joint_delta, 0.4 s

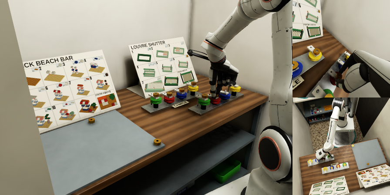R joints 20 15 108 -57 45 69, 597 -288 895, 1 0 -100, 37 -93 1, 10, tips 21 44 177, 22 88 179, 9 63 99, -14 59 89, -31 58 80. Torso joints 427. Base. Camera -155 471 1330, 81 -41 -41, -45 -89 -1

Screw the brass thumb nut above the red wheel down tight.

R499501498502501499502t488500500i512501500m500500500r500500500l500500500 B500500500
